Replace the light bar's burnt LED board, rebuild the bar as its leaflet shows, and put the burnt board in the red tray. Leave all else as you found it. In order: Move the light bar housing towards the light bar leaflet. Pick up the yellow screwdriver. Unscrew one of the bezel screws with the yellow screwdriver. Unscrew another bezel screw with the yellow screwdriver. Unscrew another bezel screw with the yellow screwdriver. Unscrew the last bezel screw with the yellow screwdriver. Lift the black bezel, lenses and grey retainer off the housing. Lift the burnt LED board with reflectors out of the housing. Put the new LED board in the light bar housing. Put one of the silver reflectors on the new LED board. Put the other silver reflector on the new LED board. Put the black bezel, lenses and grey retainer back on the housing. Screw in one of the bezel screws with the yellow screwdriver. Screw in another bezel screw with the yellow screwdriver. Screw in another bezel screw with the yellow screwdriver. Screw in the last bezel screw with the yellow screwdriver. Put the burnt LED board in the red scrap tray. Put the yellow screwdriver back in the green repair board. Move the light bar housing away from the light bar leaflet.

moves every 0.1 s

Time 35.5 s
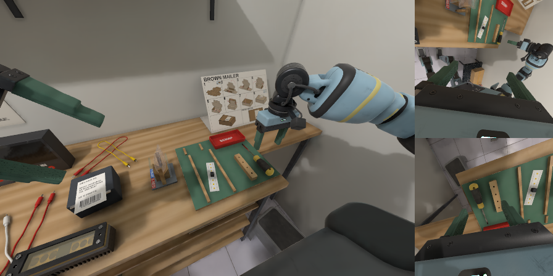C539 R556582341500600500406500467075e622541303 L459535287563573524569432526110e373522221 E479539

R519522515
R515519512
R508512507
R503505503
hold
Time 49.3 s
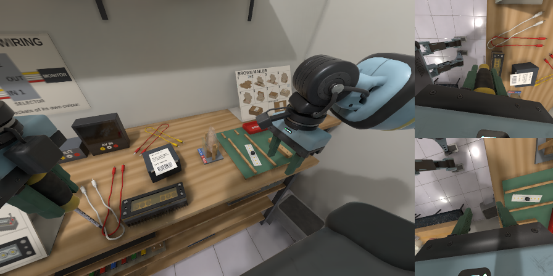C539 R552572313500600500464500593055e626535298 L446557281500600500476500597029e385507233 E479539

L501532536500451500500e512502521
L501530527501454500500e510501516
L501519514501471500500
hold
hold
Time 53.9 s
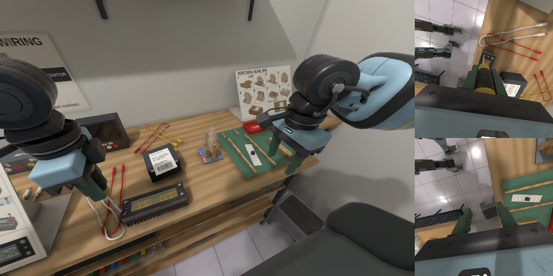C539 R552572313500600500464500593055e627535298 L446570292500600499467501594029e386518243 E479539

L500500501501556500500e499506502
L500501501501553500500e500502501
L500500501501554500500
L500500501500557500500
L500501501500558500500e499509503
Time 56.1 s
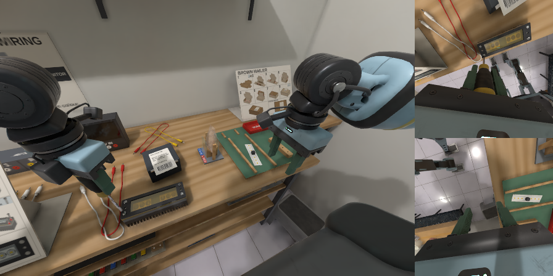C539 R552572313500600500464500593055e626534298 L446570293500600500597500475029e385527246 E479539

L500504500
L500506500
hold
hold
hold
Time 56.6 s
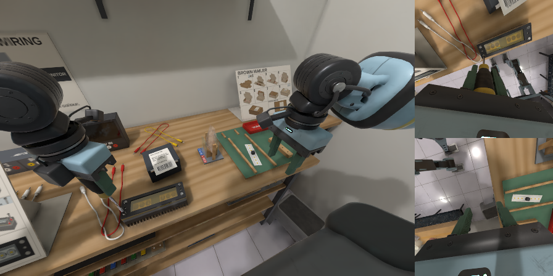C539 R552572313500600500464500593055e626534298 L446571293500600500597500475029e385528246 E479539

L500502500500480500500e500494498
L499502500500460501500
L499502500500448500500
L499502500500443500500e499492496
L499502500500441500500
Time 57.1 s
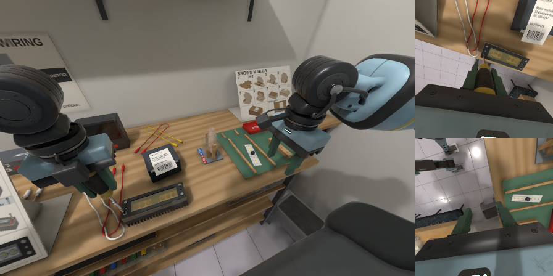C539 R552573313500600500464500593055e627535298 L446572293500600500584500554029e385525246 E479539

L499502501499440500500e500492497
L499502501499440500500
L499502500500440501500e501491497
L499502500500440501500e502487496
L499502500500440500500
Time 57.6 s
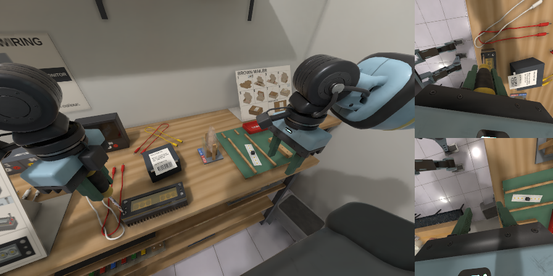C539 R552572313500600500464500593055e626535298 L446572293500600499488501599029e386520244 E479539

L499502500500440501500
L500502500500440501500e502488496
L500502500500440501500
L500502500500441501500
L500502500500441501500e503488496
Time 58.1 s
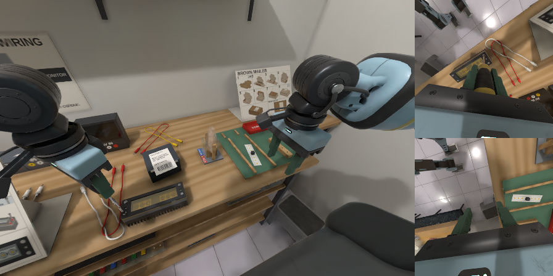C539 R552572313500600500464500593055e626535298 L446572292501600499406501533029e387515242 E479539

L500502500500440501500
L500502500500440501500e504487496
L500502500500440501500
L500502500500440501500e506485496
L500502501500441501500
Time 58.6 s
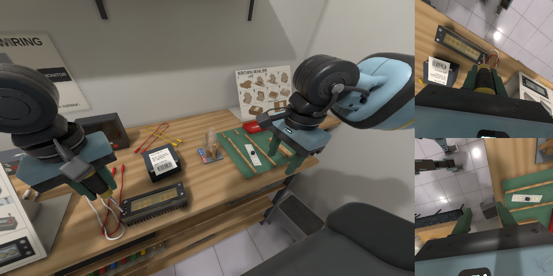C539 R552572313500600500464500593055e626535298 L446572292501600500429501430029e389507240 E479539

L500502501500440500500e508485497
L500502501500443500500
L500502501500460500500
L500501501500481501500e499503502
L500497500500506500500
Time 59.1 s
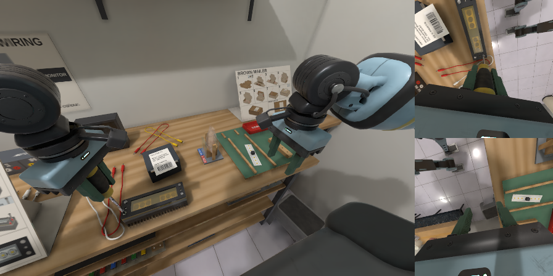C539 R552572313500600500464500593055e626535298 L447572292500600500490500401029e391503239 E479539

L499493500500528500500
L499493499500545500500
L499497499500554500500e495512503
L499500500500558500500
L499500500500560501500e496513505
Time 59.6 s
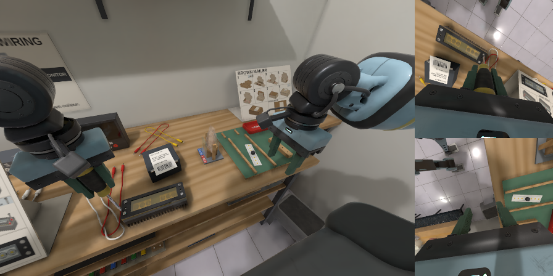C539 R552572313500600500464500593055e627535298 L446569292501600500415500448029e388509240 E479539

L499500500501560500500
L499500500501559500500e497510503
L499501500500559500500
L500500501500559501500
L499501501500559501500e498511504
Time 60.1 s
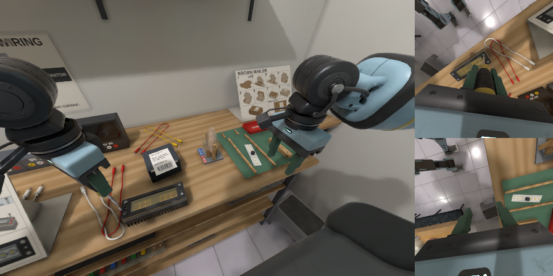C539 R552572313500600500464500593055e627535298 L446570292500600500415500553029e386516243 E479539

L499500501500559500500
L500500500500556500500e500502501
L500500500500553500500
L501500501501554500500e499506502
L500501501500557500500
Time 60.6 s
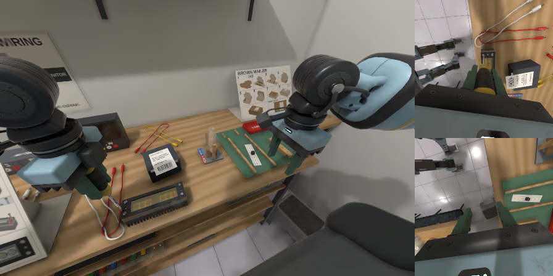C539 R552572313500600500464500593055e626535298 L446570293500600500493500600029e386520244 E479539

L500500501500559500500e499508503
L500500501500559500500
L501500500501559500500
L501500500501559500500e499508502
L501500500500559500500
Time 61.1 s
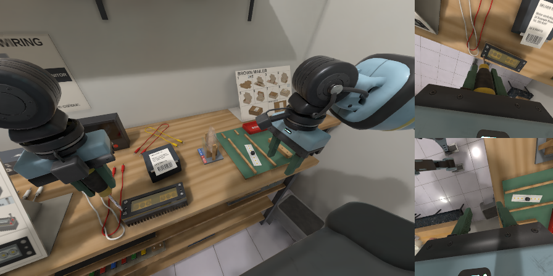C539 R552573313500600500464500593055e627535298 L446570293500600501592500540029e385526246 E479539

L501500500500559500500
L501501500500548500500e500507502
L501501500500533500500
L500503499500519500500
L500506500
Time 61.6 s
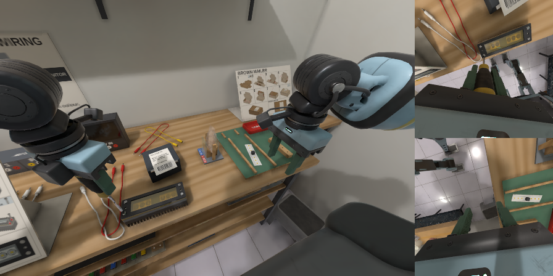C539 R552572313500600500464500593055e626535298 L446571293500600500597500475029e385529247 E479539

L500505500
hold
L500503500500500500500
hold
L499503500500499500500
L499503500500485500500
L499503500500466500500e501496499
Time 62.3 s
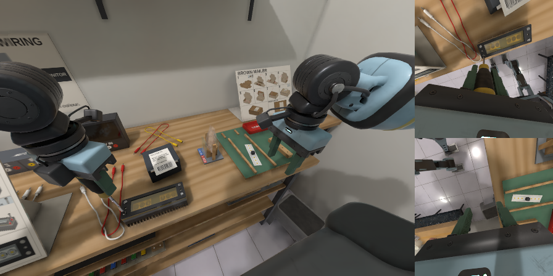C539 R552572313500600500464500593055e626535298 L446571293500600501599500483029e385529247 E479539

L499502500499452500500
L499502501499444500500e501491498
L499502500500441500500
L499502500500440501500
L499502500500439500500e501490497
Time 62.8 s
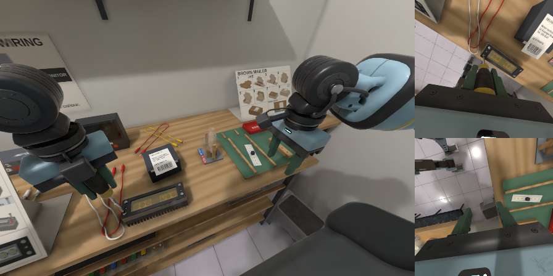C539 R552573313500600500464500593055e626535298 L446572293500600500567500574029e385526246 E479539

L499502500500439500500
L499502500500440500500
L499502500500440500500e501492497
L499502500500439500500
L499502500500440501500e502487496
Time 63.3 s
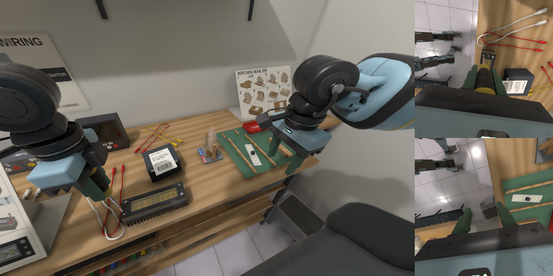C539 R552572313500600500464500593055e626535298 L446571293500600499473501596029e385520244 E479539

L499502500500440501500
L500502500500440501500
L500502500500440501500e503489497
L500502500500440500500
L499502500500440500500e504487496
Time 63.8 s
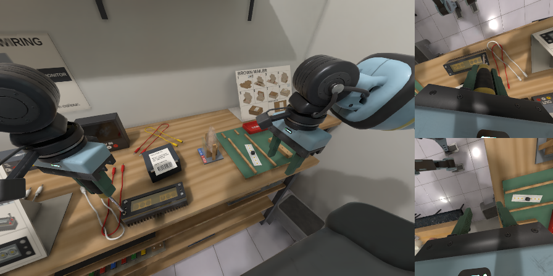C539 R552572313500600500464500593055e626535298 L446571292501600500400501507029e387514242 E479539

L500502500500440501500
L500502501499440501500
L500502501499440501500e506486498
L500502501500440500500
L500502500500440501500e507484496
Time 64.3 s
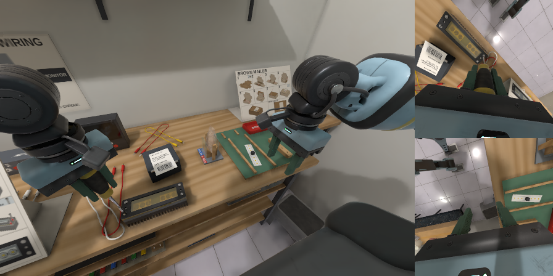C539 R552573313500600500464500593055e626535298 L446572292501600500450501413029e389508240 E479539

L500502501500454500500
L500502501499474500500
L500498500500499500500
L499494500500522500500
L499493499500541500500e497506501
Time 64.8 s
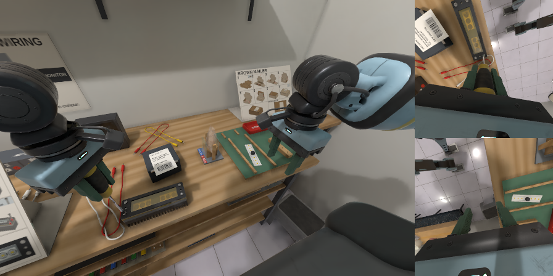C539 R552572313500600500464500593055e627535298 L446570292501600500477500403029e390505239 E479539

L499496499500553501500e496509502
L499499500501558501500e495512503
L499500500500559500500
L499500500500559500500e496512504
L499501500500559500500
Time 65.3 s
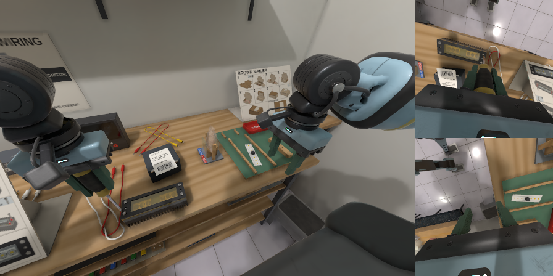C539 R552572313500600500464500593055e627535298 L446569292500600500404500472029e388511241 E479539

L499500500500559500500e497511504
L499500501500559500500
L499500501501559500500e498511504
L499501500500559500500
L500500500501560501500e499510504
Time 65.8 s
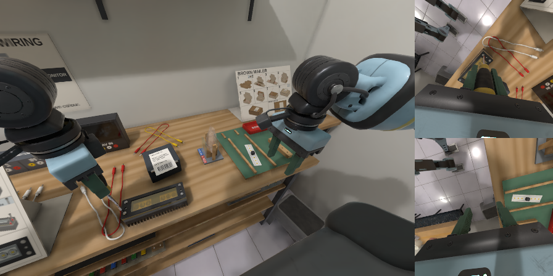C539 R552573313500600500464500593055e627535298 L446570292500600499432501574029e386518243 E479539

L500500501501560500500
L500500501500559500500e500508504
L500500501500559500500
L501500501501559500500
L501501501500559500500e500507503
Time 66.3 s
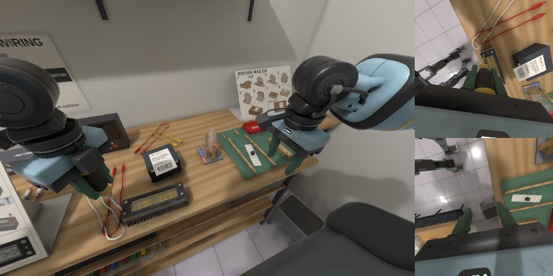C539 R552573313500600500464500593055e627535298 L446570293500600500537500593029e385524245 E479539

L501500501500559501500
L501499500501559500500
L501500500501559500500e499509502
L501501500500559500500
L501501500500549500500
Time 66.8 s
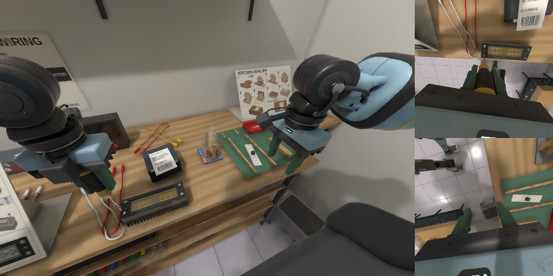C539 R552572313500600500464500593055e627535298 L446570293500600500600500508029e386528247 E479539

L501501500500534500500e500503501
L500503499500519500500
L500506499
L500506500
hold
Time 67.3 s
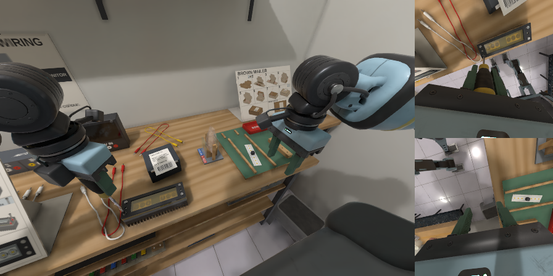C539 R552573313500600500464500593055e626535298 L446571293500600501597500475029e385530247 E479539

hold
L499503500500480500500
L499503500500459500500
L499502500499448500500e500494499
L499502501499443500500
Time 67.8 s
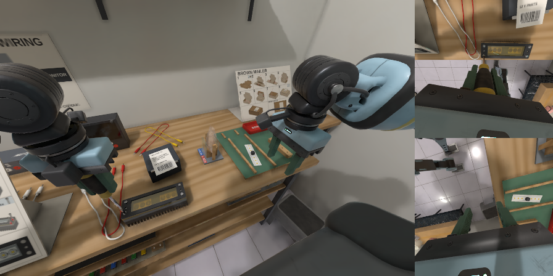C539 R552573313500600500464500593055e627535298 L446572293500600500597500524029e385529247 E479539

L499502500500440500500e500492497
L499502500500439500500
L499502500500440500500e500490496
L499502500500440500500
L499502500500439500500e501491497
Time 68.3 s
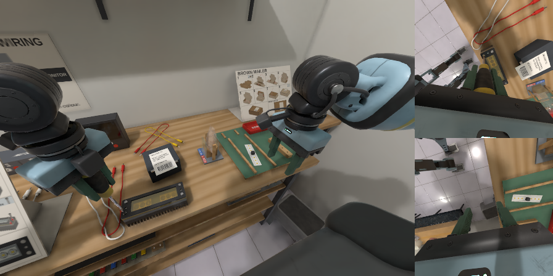C539 R552572313500600500464500593055e626535298 L446571293500600500522500598029e385524245 E479539

L499502500500439500500
L499502500500440500500e501489496
L499502500500440501500
L500502500500440501500
L500502500500440501500e503488497
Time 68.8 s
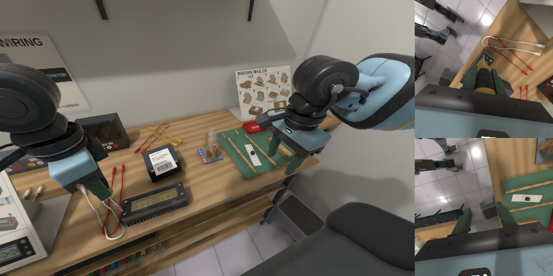C539 R552573313500600500464500593055e626535298 L446571292501600499422501562029e386519244 E479539

L500502500500439500500
L499502500500439500500
L500502500500440501500e503488497
L500502501499440501500
L500502501499439501500e505486497
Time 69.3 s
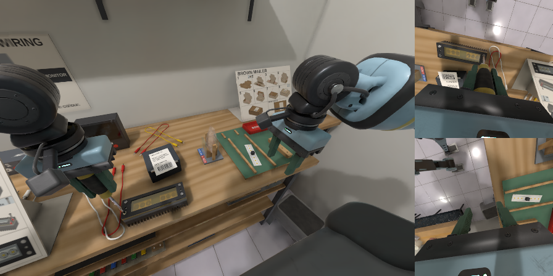C539 R552573313500600500464500593055e626535298 L446572292501600500410501457029e387513242 E479539

L500502501500440500500
L500502500500440500500e506485496
L500502501500443500500
L500502501499460501500
L500501501499481501500
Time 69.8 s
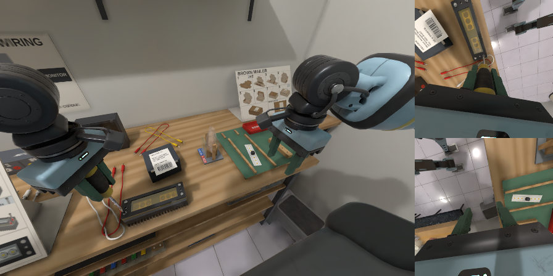C539 R552572313500600500464500593055e626535298 L447571293501600500487500401029e390506240 E479539

L499497500500506500500
L499493499501528500500
L499493499501545500500e497506501
L499497499500555500500e497509503
L499500500500558501500
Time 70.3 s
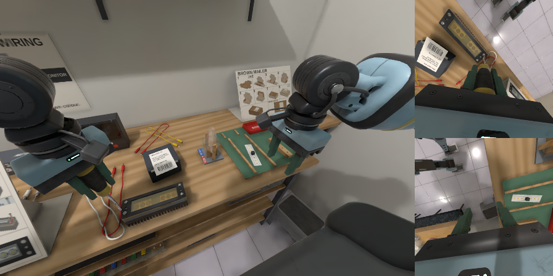C539 R552573313500600500464500593055e627535298 L446569292501600500436501423029e388509240 E479539

L499501500500559501500
L499500500500559500500e497510503
L499500500500559500500
L499500500500559500500
L499500500500559500500e497513504
